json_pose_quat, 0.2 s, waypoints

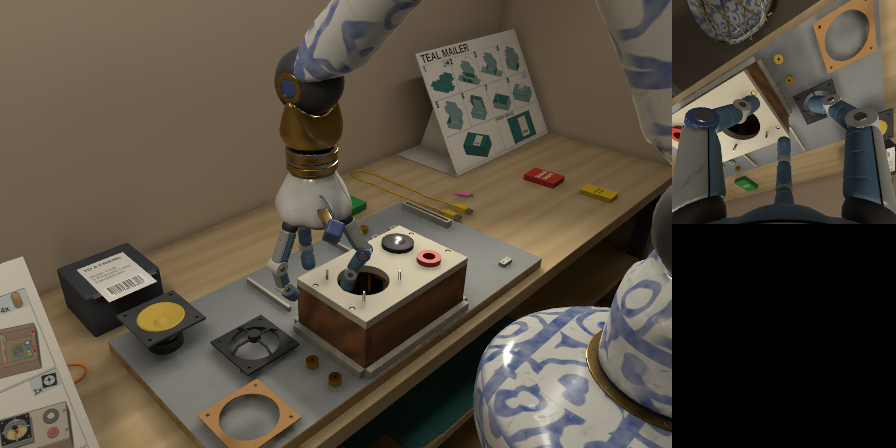R 437 141 162, 0 -1 -100, 84 54 -1, 63, tips 0 -40 147, 34 20 147, -34 20 147. Base. Camera -30 545 584, 64 -60 -49, -68 -73 0
{"arm": {"position": [0.437, 0.141, 0.162], "rotation": [0.000, 0.481, 0.877, -0.004], "gripper": 0.063, "thumb": [0.000, -0.040, 0.147], "index": [0.034, 0.020, 0.147], "middle": [-0.034, 0.020, 0.147]}, "base": [0.000, 0.000, 0.000]}

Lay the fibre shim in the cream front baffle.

{"arm": {"position": [0.432, 0.180, 0.160], "rotation": [-0.003, 0.550, 0.835, -0.003], "gripper": 0.069, "thumb": [0.000, -0.044, 0.147], "index": [0.038, 0.022, 0.147], "middle": [-0.038, 0.022, 0.147]}}
